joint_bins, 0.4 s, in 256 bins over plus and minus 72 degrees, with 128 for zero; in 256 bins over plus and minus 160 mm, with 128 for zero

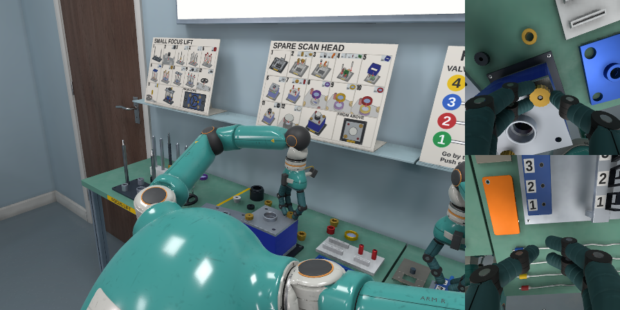R joints 121 119 -60 120 -62 106 -54, 367 -402 157, 1 0 -100, -1 -100 0, 7, tips 0 -13 146, 12 12 147, -12 12 147. L joints 137 49 -69 104 -69 100 -24, 441 20 132, 0 0 -100, -39 -92 0, 17, tips 0 17 145, 12 -17 146, -12 -18 146. Torso joints 276. Base. Camera -383 -443 651, 72 61 -34, 65 -76 0

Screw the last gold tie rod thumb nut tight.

128 128 128 128 128 128 128 15 128 128 128 128 128 128 128 128 128 126 128 131 129 127 129 42 4 128 128 128 128 128 128 128 128 128 128 128 128 128
